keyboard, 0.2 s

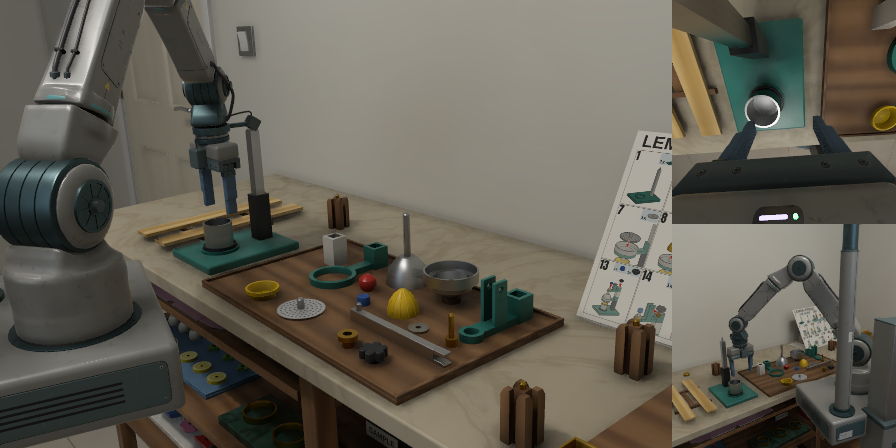R -247 363 1341, 0 100 0, 61 0 -79, 78. Camera 486, -2 30 95, 100 6 0

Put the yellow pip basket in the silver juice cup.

> d20 f2 s42 z5
